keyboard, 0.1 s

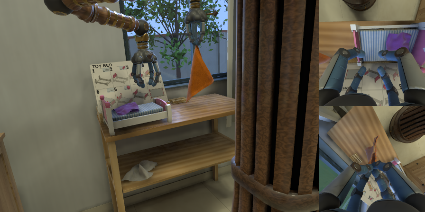R 214 -11 1293, 0 100 0, -84 0 -53, 0, tips 0 -6 176, 12 -1 180, -1 12 178, -12 1 178. L -84 178 1145, 0 100 0, -42 0 -91, 61, tips 0 40 179, 40 0 179, 0 -40 179, -40 0 179. Base. Camera 1144, -2 26 97, 100 8 0

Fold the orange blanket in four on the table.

-
